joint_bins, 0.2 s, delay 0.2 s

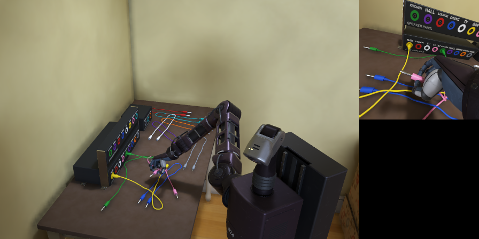R joints 54 133 -108 107 37 5 103, 153 -589 66, 39 21 -90, 48 -88 0, 3, tips 14 27 90, 16 48 91, 6 37 53, -8 36 48, -18 35 43. Torso joints 576. Base. Camera 624 595 1054, -39 -78 -48, -90 44 1

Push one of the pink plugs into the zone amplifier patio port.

140 126 131 126 132 100 140 0 128 128 128 128 128 128 128 128 128 128 128 128 128 128 128 128 128 128 128
